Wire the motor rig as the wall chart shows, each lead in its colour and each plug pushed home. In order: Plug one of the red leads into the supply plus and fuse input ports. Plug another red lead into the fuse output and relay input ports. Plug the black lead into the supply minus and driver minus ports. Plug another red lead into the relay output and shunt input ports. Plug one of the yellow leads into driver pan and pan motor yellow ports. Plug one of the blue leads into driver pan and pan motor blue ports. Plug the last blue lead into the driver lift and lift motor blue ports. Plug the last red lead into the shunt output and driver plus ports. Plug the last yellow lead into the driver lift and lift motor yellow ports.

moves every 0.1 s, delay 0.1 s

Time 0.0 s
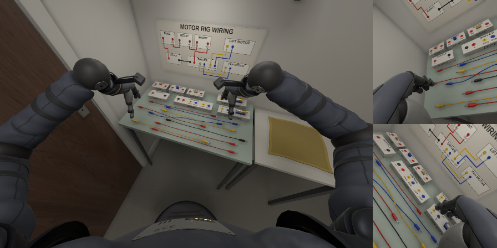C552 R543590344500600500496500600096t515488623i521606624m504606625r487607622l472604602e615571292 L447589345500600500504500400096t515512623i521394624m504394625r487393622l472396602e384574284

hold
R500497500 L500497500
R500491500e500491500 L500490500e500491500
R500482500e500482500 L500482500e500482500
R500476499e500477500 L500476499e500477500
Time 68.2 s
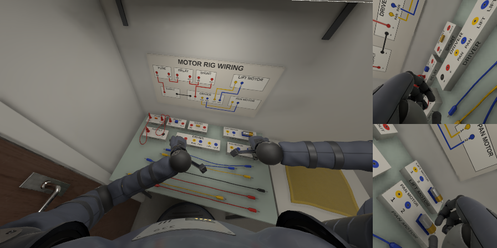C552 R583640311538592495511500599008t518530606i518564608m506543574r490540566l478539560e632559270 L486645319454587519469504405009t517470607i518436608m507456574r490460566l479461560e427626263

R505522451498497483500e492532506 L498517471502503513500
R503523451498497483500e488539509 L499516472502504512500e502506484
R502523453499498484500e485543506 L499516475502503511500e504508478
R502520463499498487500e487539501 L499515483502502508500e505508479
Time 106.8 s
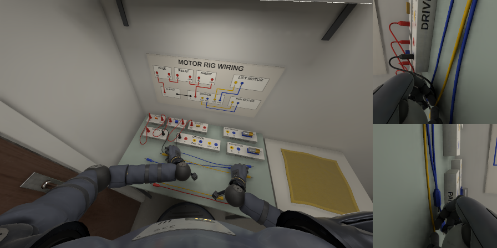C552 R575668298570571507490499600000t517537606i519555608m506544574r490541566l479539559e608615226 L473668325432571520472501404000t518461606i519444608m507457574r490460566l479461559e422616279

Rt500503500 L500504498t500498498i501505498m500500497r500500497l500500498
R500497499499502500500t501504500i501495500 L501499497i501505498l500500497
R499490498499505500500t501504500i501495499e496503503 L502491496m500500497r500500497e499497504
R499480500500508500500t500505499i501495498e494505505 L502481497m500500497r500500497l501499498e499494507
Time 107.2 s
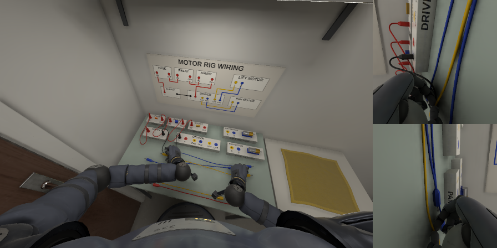C552 R574666297570571503495500600000t518538608i519552609m506544574r490541566l479539559e607616226 L474666324432571520472500404000t518461605i519447607m507457570r490460563l479461556e421615279

R499473503500509500500t500502498i500498498 L503474499m500500497l500499498
R504469510500507500500t501505497i501495497m500500499r500500499 L506471501t500498499m500500497r500499498
R509468517500504499500t501507495i501493495m500500497r500500497l500500497 L509469504t500499500i500502499r500499498l500499498
R514469522t501508495 L511468508m500499498
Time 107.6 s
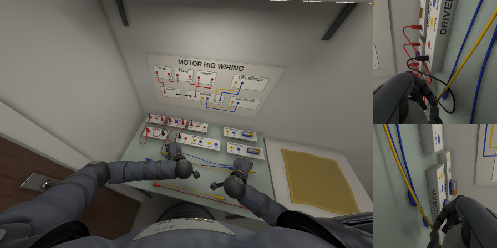C552 R576654301570571498504500600000t518538607i519551608m506544573r490541565l479540558e606617230 L476655324432571520472500404000t518461605i519447607m507457567r490459560l478459554e422613283

R515470525m500500497r500500497 L512469509m500499499r500499499
R512476521m500500497r500500497l501501498 L510475508e510491513
R508483514m500500497l501501498 L507482505
R505490507m500500497r500500497l501501498 L503490503m500500501
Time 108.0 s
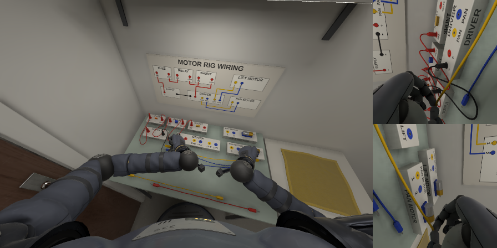C552 R582643310571571497504500600000t518539607i519551608m506544568r490540561l479540555e608616236 L480644328432571520472500404000t518461605i519447607m507456566r490459559l479459553e426609288

Rm500500497l500500498
Rm500500497r500501497l500500498
Rm500500497l500500498
Rm500500497r500501498 Ll500501501
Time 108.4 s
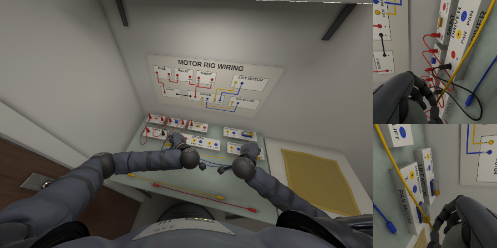C552 R582643310571571497504500600000t518539607i519551608m506544565r490541558l479541552e608616237 L480643328432571520472500404000t518461605i519447607m507456567r490459559l479459553e426609288

Rm500501498l500501499 B500500499
Rr499501499l500501499 B500500497
Rm500501499 B500500494
B500500491
Rr500501499 B500500488
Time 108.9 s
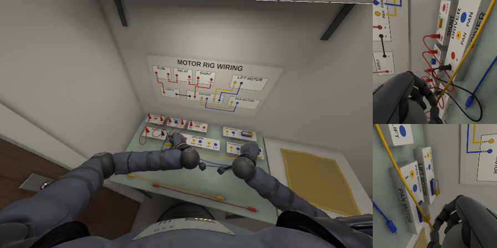C552 R582643310571571497504500600000t518539607i519551608m506545563r490542557l478542551e608616236 L481643328432571520472500404000t518461605i519447607m507456567r490458559l478460554e426609288

B500500487
B500500485
B500500484
B500500483
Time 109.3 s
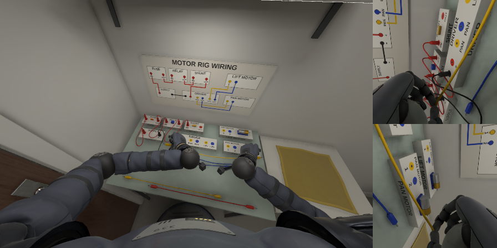C552 R582643310571571497504500600000t518539607i519551608m506545562r490543556l478542551e608616236 L480643328432571520472500404000t518461605i519447607m507456567r490458559l478460554e426609288

B500500484
B500500483
B500500483
B500500484
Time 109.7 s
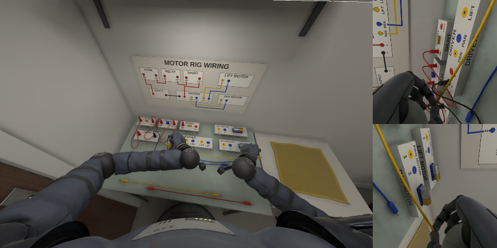C552 R582643310571571497504500600000t518539607i519551608m506545562r490543556l478542551e609616236 L480643328432571520472500404000t518461605i519447607m507456567r490458559l478460554e427609289

B500500486
B500500488
B500500490
B500500492
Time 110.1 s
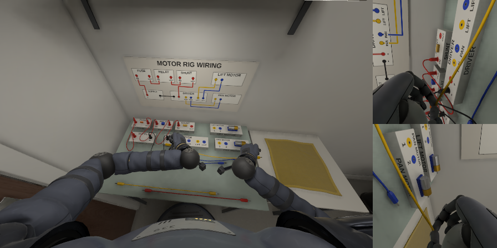C552 R582643310571571497504500600000t518539607i519551608m506545562r490543556l478542551e608616236 L480643328432571520472500404000t518461605i519447607m507456567r490458559l478460554e426609289

B500500494
B500500496
hold
B500500498
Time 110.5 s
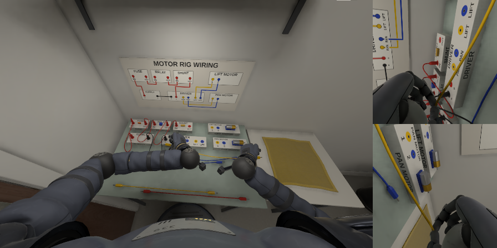C552 R582643310571571497504500600000t518539607i519551608m506545562r490543556l478542551e608616236 L480643328432571520472500404000t518461605i519447607m507456567r490458559l478460554e426609288

B500500495
B500500492
R500500500 B500500490
B500500488
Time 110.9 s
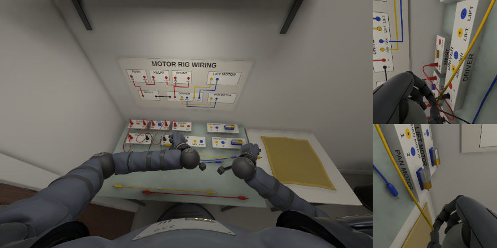C552 R582643310571571497504500600000t518539607i519551608m506545562r490543556l478542551e608616236 L480643328432571520472500404000t518461605i519447607m507456567r490458559l478460554e426609288

B500500486
B500500485
B500500484
B500500483
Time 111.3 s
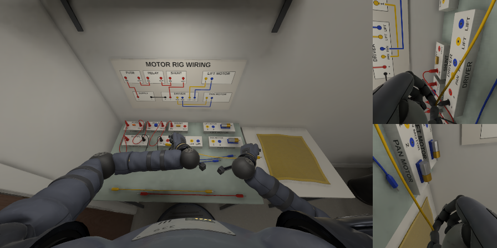C552 R582643310571571497504500600000t518539607i519551608m506545562r490543556l478542551e608616237 L480643328432571520472500404000t518461605i519447607m507456567r490458559l478460554e426609288

B500500483
B500500483
B500500484
B500500486
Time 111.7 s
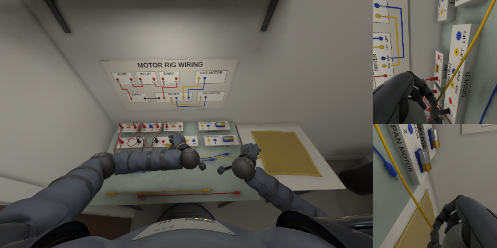C552 R582643310571571497504500600000t518539607i519551608m506545562r490543556l478542551e608616236 L480643328432571520472500404000t518461605i519447607m507456567r490458559l478460554e427609289

B500500488
B500500490
B500500492
B500500494
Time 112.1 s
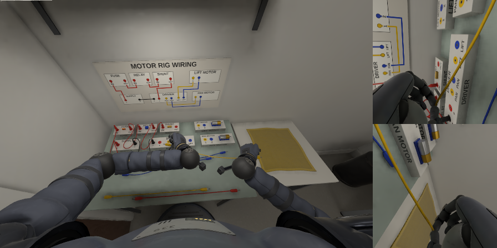C552 R582643310571571497504500600000t518539607i519551608m506545562r490543556l478542551e608616237 L480643328432571520472500404000t518461605i519447607m507456567r490458559l478460554e426609288

hold
B500500498
B500500496
B500500492
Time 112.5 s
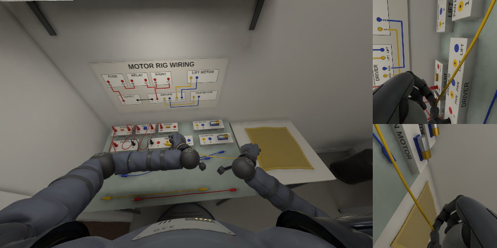C552 R582643310571571497504500600000t518539607i519551608m506545562r490543556l478542551e608616236 L480643328432571520472500404000t518461605i519447607m507456567r490458559l478460554e426609288

B500500489
B500500486
B500500485
B500500484
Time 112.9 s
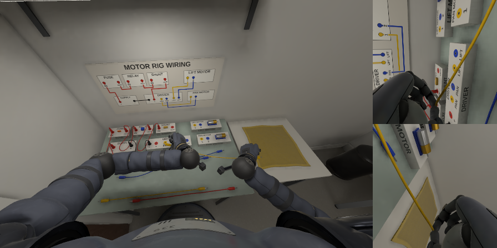C552 R582643310571571497504500600000t518539607i519551608m506545562r490543556l478542551e608616236 L480643328432571520472500404000t518461605i519447607m507456567r490458559l478460554e427609289

B500500485
B500500487
B500500490
B500500493
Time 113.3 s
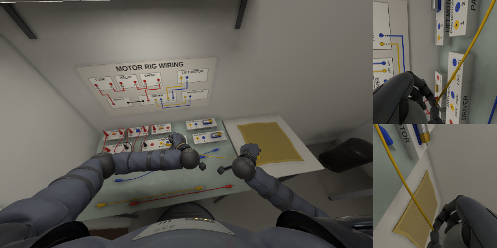C552 R582643310571571497504500600000t518539607i519551608m506545562r490543556l478542551e608616236 L480643328432571520472500404000t518461605i519447607m507456567r490458559l478460554e426609289

B500500496
hold
hold
R497499501500499502500 L499499500501498498500
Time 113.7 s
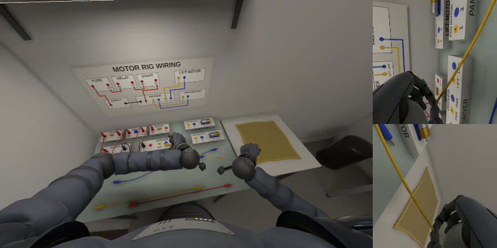C552 R582643310571571497504500600000t518539607i519551608m506545562r490543556l478542551e608616236 L480643328432571520472500404000t518461605i519447607m507456567r490458559l478460554e426609288

R494498503499499505500t501511494i502490494m500500501r500500501 L497498500502496495500t501497499i501504498l501500499
R491496505498498508500t502516490i503486490 L495497500504494492500t501495498i501506497m500500498r500499499l500499498
R489495507498497511500i503485490 L494496501505492490500m500500497r500499498
R486495508498496513500r500500499 L493495501505490488500t501494497l500499498
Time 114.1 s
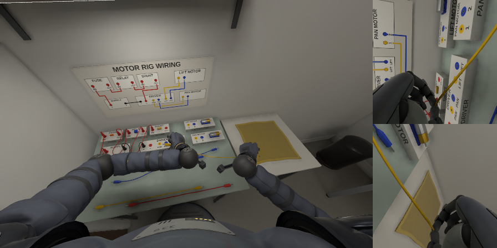C552 R579642312564577497502502600000t518539607i519551608m506545563r490543557l478542551e608616238 L479643328437576518479506402000t518461605i519447607m507456566r490458559l478459553e424611286

R485495508497496514500t502516489 L493495501506489487500i502506496m500499498r499499498
R484495509497496515500t502517489m500500499 L493495500507489487500
R484494509497496515500i503485489 L492495500506489487500i501506496
R483495509497496515500r500501500 L492495500506489486500m500500499r500500499
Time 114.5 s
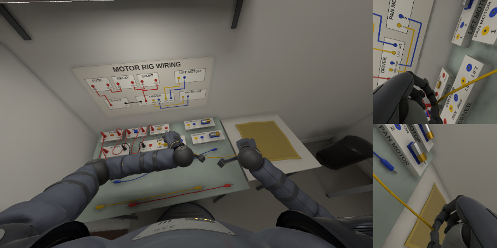C552 R572641316547588497495506600000t518539607i519551608m506545563r490543556l478542551e606617240 L477641328450585516497517402000t519461605i521447607m507455564r490457557l478459551e421613282

R483495509497496515500 L492495501506490486500
R482495509497496515500 L491496501506490487500e490503491
R481494509497496515500 L491496500507489487500e491503491
R480495508497496515500 L490495500507489487500
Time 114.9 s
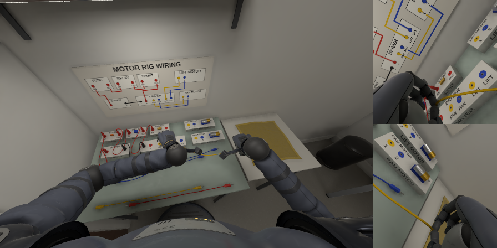C552 R562638320524597494486509599000t518539607i519551608m506545562r490543556l478542551e604619243 L473639328468593518520526405000t518460605i519447607m507455563r490457556l478459551e416615277

R478495508497496515500 L490496499506489487500
R475496507497496515500 L489496499506489487500
R473496507497496515500 L489496500506489487500
R470497506497496515500 L488496500506490487500
